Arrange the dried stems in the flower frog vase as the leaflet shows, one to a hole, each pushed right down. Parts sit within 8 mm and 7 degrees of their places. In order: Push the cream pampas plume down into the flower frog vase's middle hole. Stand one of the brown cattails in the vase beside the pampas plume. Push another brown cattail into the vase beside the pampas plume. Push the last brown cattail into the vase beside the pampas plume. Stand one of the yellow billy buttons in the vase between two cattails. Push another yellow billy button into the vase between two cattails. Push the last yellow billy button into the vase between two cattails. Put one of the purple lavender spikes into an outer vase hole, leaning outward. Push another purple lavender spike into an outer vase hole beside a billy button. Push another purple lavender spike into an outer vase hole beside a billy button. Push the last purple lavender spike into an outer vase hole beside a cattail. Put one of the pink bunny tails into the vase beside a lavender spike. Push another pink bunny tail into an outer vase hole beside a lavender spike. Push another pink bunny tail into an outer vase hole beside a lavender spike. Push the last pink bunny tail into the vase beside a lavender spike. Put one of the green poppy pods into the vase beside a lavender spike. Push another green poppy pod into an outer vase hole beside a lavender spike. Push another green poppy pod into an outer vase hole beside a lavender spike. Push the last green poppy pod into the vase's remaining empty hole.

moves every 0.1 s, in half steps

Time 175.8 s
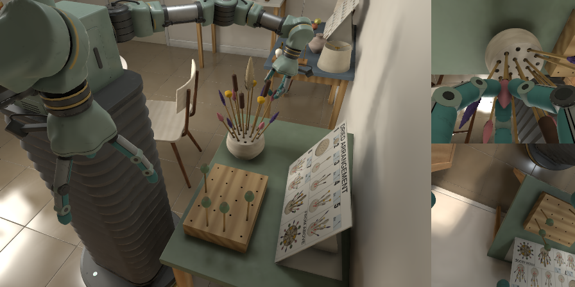C541 R451592332499600500545500589142t500418647i571541647m429541647e388551304 L552653491470595487532497405010t500514645i510495645m488493645e504583522

L481540494
L486520496
hold
hold
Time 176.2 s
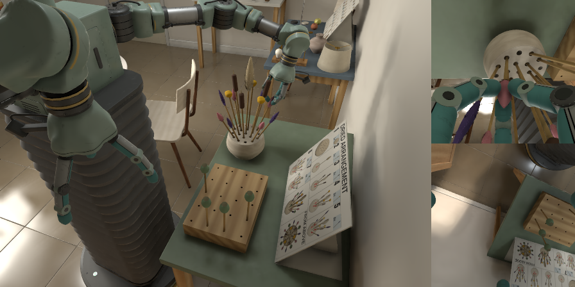C541 R451592332499600500545500589142t500418647i571541647m429541647e389551304 L550659490470595487532497405010t500514645i510495645m488493645e503586523

hold
Lt500493497i492505496m508505496
Lt500498499i497502499m503502499
Lt500501500i501500500m499500500
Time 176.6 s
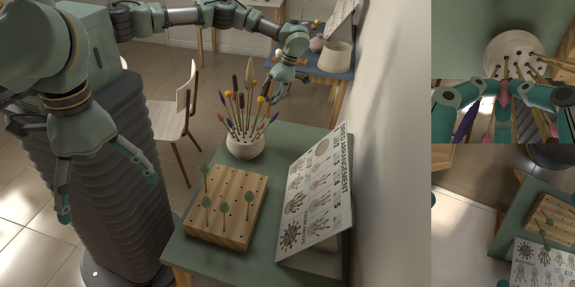C541 R451592332499600500545500589142t500418647i571541647m429541647e389551304 L550659490470595487532497405011t500515646i511494646m488493645e503586523

Lt500502500i502499500m498499500
Lt500502500m498499500
hold
L499492502t500503500i503498500m497498500
L510466507t500505500i506496500m495497500
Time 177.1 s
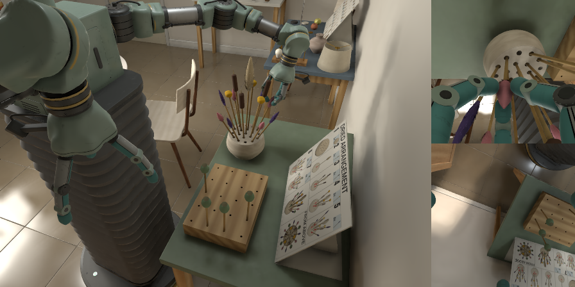C541 R451592332499600500545500589142t500418647i571541647m429541647e389551304 L550659490470595487532497405016t500518646i513493645m486492645e503586523

L522432509498502499500t500504501i506496501m495497501
L527402507497514497500t500503501
L523386501493530495500t500505501i506496501m495497501
L511382489494542493500t500507501i507496501m493496501
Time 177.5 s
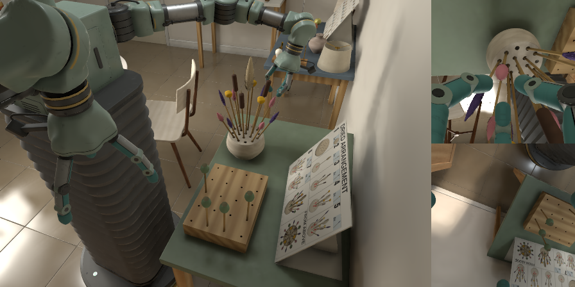C541 R451592332499600500545500589142t500418647i571541647m429541647e389551304 L555647492471595487526495403029t500523647i519489646m481489646e505579520

L500386478494550493500t500506500i506496500
L490396467494552493500
L484408461494552493500
L476422455493552495500
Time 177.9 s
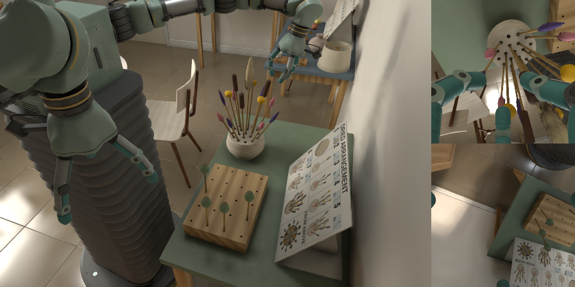C541 R451592332499600500545500589142t500418647i571541647m429541647e388551304 L555630487472596492498491400042t500529647i525486646m475485647e505569518

L471436451493552495500
L464450446493552495500
L462460442493552495500
L457472438492552494500
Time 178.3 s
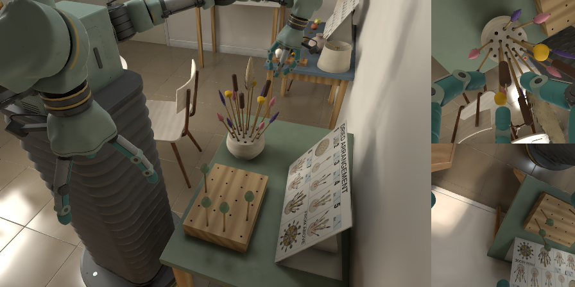C541 R451592332499600500545500589142t500418647i571541647m429541647e388551304 L550621479473596497469488406042t500529647i525486646m475485647e504563517

L453482437491552496500
L449492435491552496500
L446502433491550496500
L442510432492550494500
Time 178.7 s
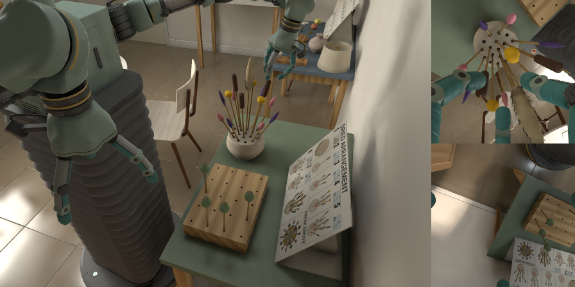C541 R451592332499600500545500589142t500418647i571541647m429541647e388551304 L543619469475597500443485419042t500529647i525486646m475485647e504561516

L439518428490550493500
L436524427490552493500e510522482
L434530426489552495500
L431536427490552493500
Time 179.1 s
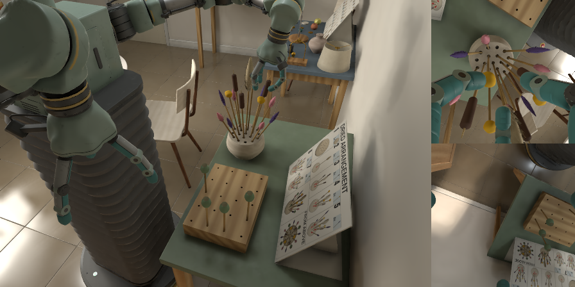C541 R451592332499600500545500589142t500418647i571541647m429541647e388551305 L534623457479598502422484440042t500529647i525486646m475485647e505564514

L429540426490550493500
L426544425490550493500
L424548424490550493500
L422552423491552492500
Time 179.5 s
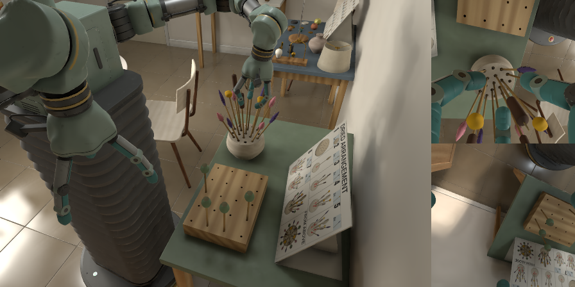C541 R451592332499600500545500589142t500418647i571541647m429541647e389551305 L523630445483599502407485465042t500529647i525486646m475485647e507568510

L421556425491552492500
L418560426491552492500
L416562427492550492500
L415564429493550491500
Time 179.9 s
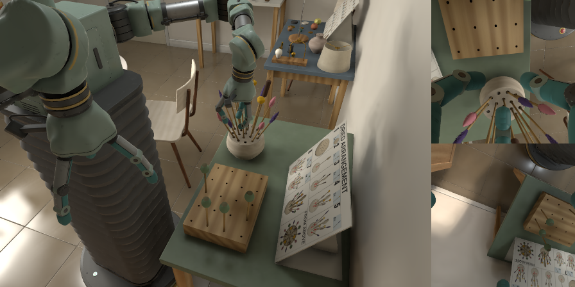C541 R451592331500600500545500589142t500418647i571541647m429541647e389551305 L510640432489599502401489494042t500529647i525486646m475485647e510573501

L415564429493550491500
L414566431493552491500
L415566435493552491500
L420566442493550491500
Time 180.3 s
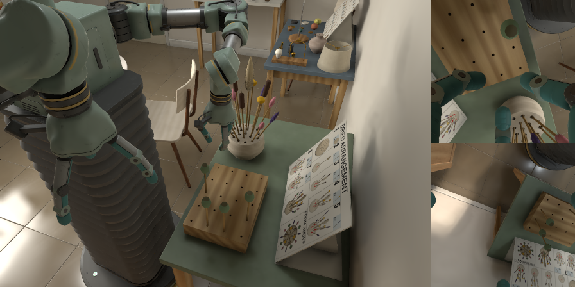C541 R451592331499600500545500589142t500418647i571541647m429541647e389551305 L497651421495600501403494523042t500529647i525486646m475485647e511579488

L425564451495548491500
L441554464497540492500
L457542479498532495500
L475524492499520497500
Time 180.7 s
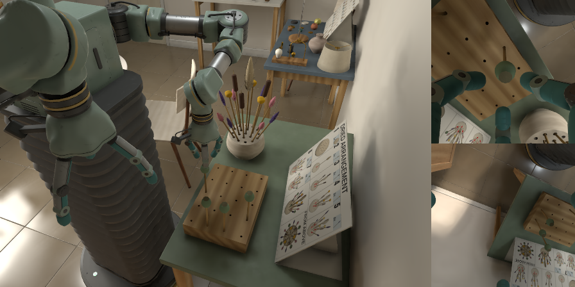C541 R451592331500600500545500589142t500418647i571541647m429541647e389551305 L487661413499600500411499545042t500529647i525486646m475485647e511584478

hold
hold
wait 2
L499498502
hold
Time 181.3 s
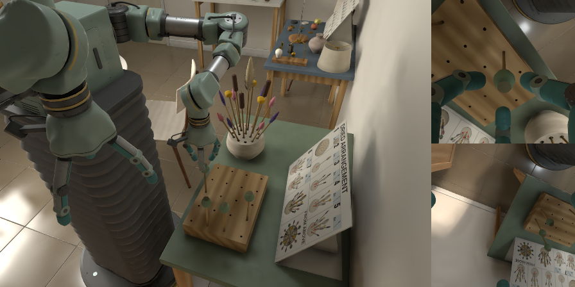C541 R451592331500600500545500589142t500418647i571541647m429541647e389551305 L486663413499600500413500549042t500529647i525486646m475485647e510585476

L502506505
L505522509499500497500
L506538511
L504548510
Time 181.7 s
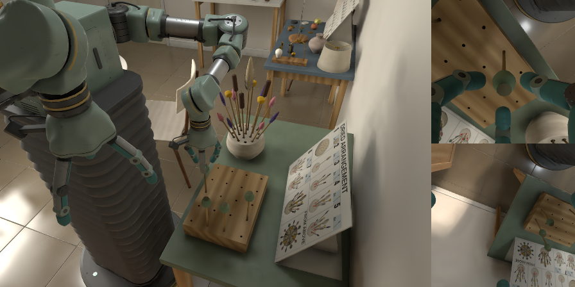C541 R451592331500600500545500589142t500418647i571541647m429541647e388551305 L487666414500600500413500549042t500529647i525486646m475485647e510587477

L501544507
L500528504
hold
hold
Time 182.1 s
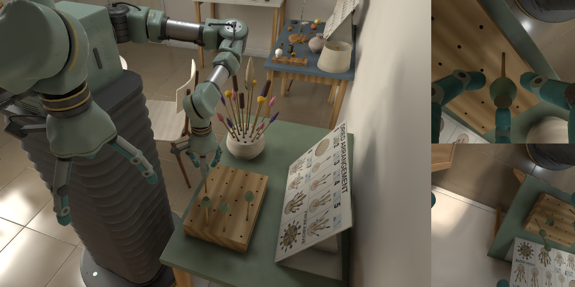C541 R451592331500600500545500589142t500418647i571541647m429541647e388551305 L487671414500600500413501549042t500529647i525486646m475485647e510590477

Lt500495500i496502500m505503500
hold
Lt500495500
Lt500495500i496502500m505503500
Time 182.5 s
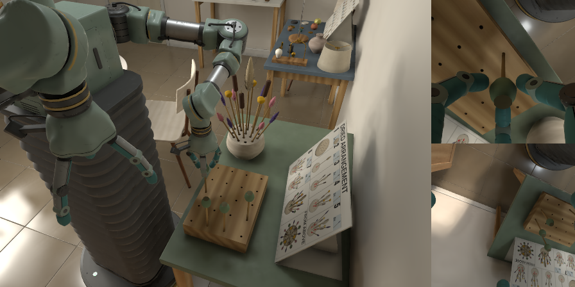C541 R451592331500600500545500589142t500418647i571541647m429541647e388551305 L487671414501600500413501549032t500524647i522487646m479488647e510591477

Lt500495500i496502500m505503500
Lt500495500i496502500m505503500
Lt500501500i496502500m505503500
L499498502t500497499i497502499m504503498
Lt500492497i491505496m510506495
Lt500486494i486508492m514508491
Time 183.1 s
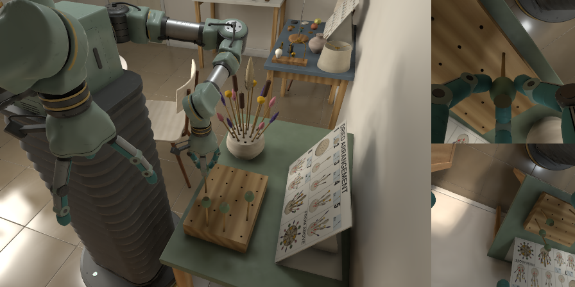C541 R451592331500600500545500589142t500418647i571541647m429541647e388551305 L487671414501600500413501549025t500521647i519489647m483491647e510590477

Lt500488495i488507494m513507493
Lt500489495i488507494
hold
Lm512508493
hold
Lt500489495i487508493m513508493
hold
Lt500488495
L500498504
L502498505
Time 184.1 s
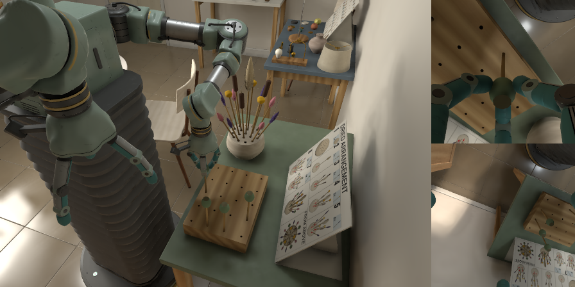C541 R451592331500600500545500589142t500418647i571541647m429541647e389551305 L487671414500600500413501549024t500520646i518489646m484491646e510591477

hold
hold
hold
L497466501e502486501
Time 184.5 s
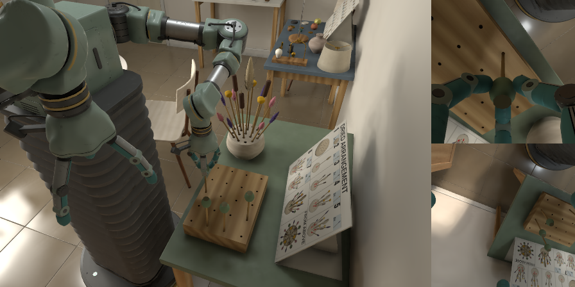C541 R451592331500600500545500589142t500418647i571541647m429541647e388551305 L487671414500600500413501549024t500520646i518490646m484491646e510591477

L496436498e503468499
L494408498500502500500
L492404499502500501500
L493418497504494500500
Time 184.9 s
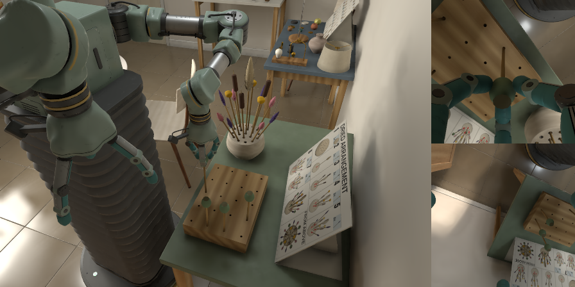C541 R451592331500600500545500589142t500418647i571541647m429541647e389551305 L487658414500600500413500549024t500520646i518489646m484490646e511584478

L496436498510488498500
L509460508515478496500
L527476524518470493500
L548486545521462492500
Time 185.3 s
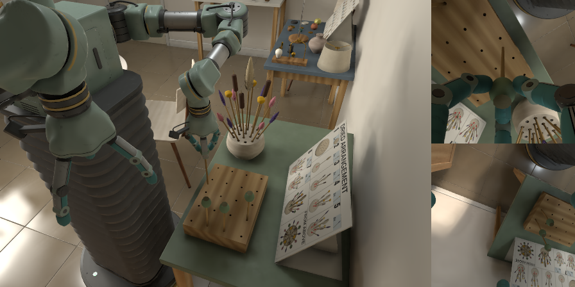C541 R451592331500600500545500589142t500418647i571541647m429541647e388551305 L489652415502600508408499538024t500520646i518489646m484490646e510577475

L565488562522460490500
L580484578524460489500
L589482586524460489500
L594480590524460489500
